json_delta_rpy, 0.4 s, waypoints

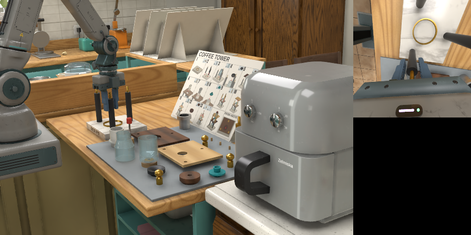R 417 81 1006, -1 0 -100, 97 25 -1, 31. Base. Camera -154 -1482 1422, 46 85 -27, 87 -48 -5

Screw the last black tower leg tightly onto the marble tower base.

{"arm": {"position": {"x": 0.4, "y": 0.0, "z": 0.3}, "rotation": {"roll": 0.2, "pitch": -0.2, "yaw": 46.6}, "grip": 0.00}}
